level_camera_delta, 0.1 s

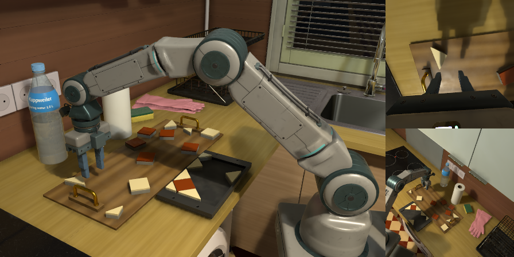R -258 498 789, 1 100 0, 53 -1 85, 42. Base. Camera 559, 1 43 90, 100 -2 0

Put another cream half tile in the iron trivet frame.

R466506504500484501500 B500500500
